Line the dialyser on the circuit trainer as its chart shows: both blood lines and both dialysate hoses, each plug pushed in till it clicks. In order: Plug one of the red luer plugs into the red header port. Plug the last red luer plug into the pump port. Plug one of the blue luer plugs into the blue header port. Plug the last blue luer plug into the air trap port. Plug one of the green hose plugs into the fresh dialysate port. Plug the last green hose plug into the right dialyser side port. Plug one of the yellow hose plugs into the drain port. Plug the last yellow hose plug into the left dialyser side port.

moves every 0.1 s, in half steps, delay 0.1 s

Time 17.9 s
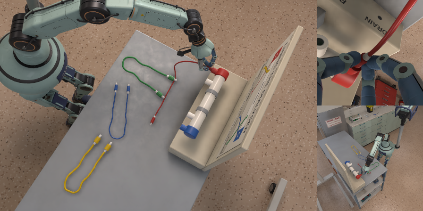C572 R574805394541588476541506591005t500478644i504500646m495499646e464731412

R502502498
R502504498
hold
hold
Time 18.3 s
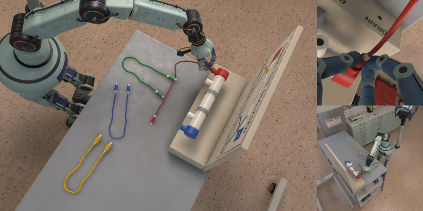C572 R574805394542587476541506591005t500478644i504501646m495499647e463730412

Rt500503498i484492488m518494488
R503502496t500484500i500502499m498505500
Rt500485499
Rt500484499
Rt500494501
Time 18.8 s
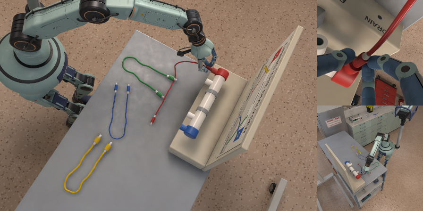C572 R574805394542587476541506591018t500464644i505503645m492503647e463730412

Rt500500502
Rt500503502
Ri499499499
Rt500501501
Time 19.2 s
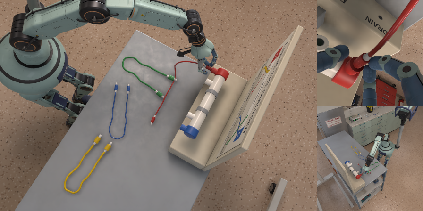C572 R574805394542587476541506591020t500461646i505503645m491504647e463730412

hold
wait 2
R487484503
R471468504502500500500
R453464488507514497500
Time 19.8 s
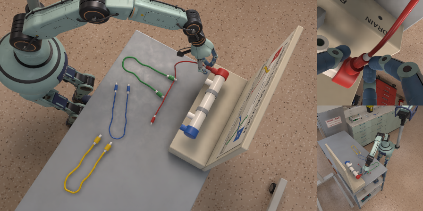C572 R573804394542587476541506591020t500462647i505503645m491504647e462729412

R443476468511530494500
R444494455514540493500
R451510451516546493500
R457522450517550495500
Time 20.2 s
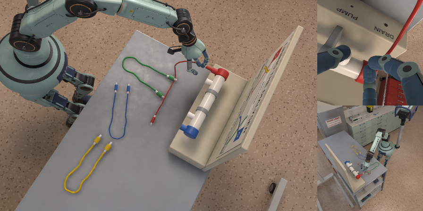C572 R561799387541587474561496579020t500462647i505503645m491504647e452718409

R459526451515550497500
R458530448513550499500
R457532450510550500500
R457536450510550502500
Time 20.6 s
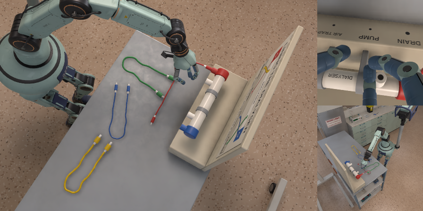C572 R552804377534589470583487554020t500462647i505503645m491504647e451717407

R457538450507550504500
R457538450505550507500
R457540450504550509500
R457542450502552509500
